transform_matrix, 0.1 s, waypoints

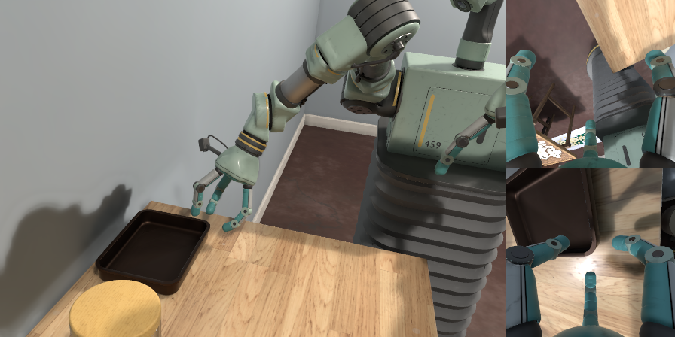R 384 -472 52, 37 -33 -87, -64 59 -50, 64, tips 0 -40 146, 35 20 146, -35 20 147. L 453 -2 272, 0 0 -100, 0 -100 0, 142, tips 0 82 147, 71 -41 147, -71 -41 147. Camera 1153 -233 566, -88 -19 -45, -25 97 8
right matrix: -0.676 -0.636 0.373 0.384 -0.737 0.590 -0.329 -0.472 -0.011 -0.497 -0.868 0.052; gripper: 0.064; thumb: 0.000 -0.040 0.146; index: 0.035 0.020 0.146; middle: -0.035 0.020 0.147
left matrix: 1.000 0.002 -0.003 0.453 0.002 -1.000 0.002 -0.002 -0.003 -0.002 -1.000 0.272; gripper: 0.142; thumb: 0.000 0.082 0.147; index: 0.071 -0.041 0.147; middle: -0.071 -0.041 0.147

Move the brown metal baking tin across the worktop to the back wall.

right matrix: -0.670 -0.637 0.381 0.363 -0.742 0.583 -0.330 -0.452 -0.011 -0.504 -0.864 0.120; index: 0.035 0.021 0.146; middle: -0.035 0.020 0.146
left matrix: 1.000 0.001 -0.001 0.453 0.001 -1.000 0.000 -0.001 -0.001 0.000 -1.000 0.273
